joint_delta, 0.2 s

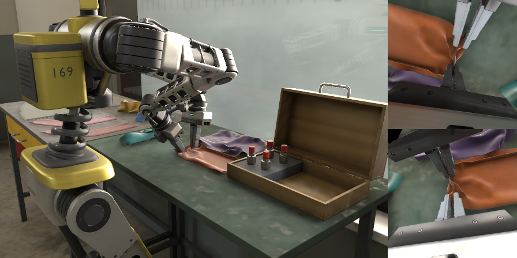R joints 79 -11 -121 94 -139 77 -60, 375 102 781, 57 5 -82, 8 -100 0, 9. L joints 74 26 -100 81 90 -74 -122, 442 103 781, -18 -7 -98, -8 100 -6, 4. Torso joints 404. Base. Camera -343 -896 1207, 59 76 -28, 78 -62 -1

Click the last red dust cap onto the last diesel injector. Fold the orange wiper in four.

R517508512522512510499496 L512499505509504484510501 B500500500
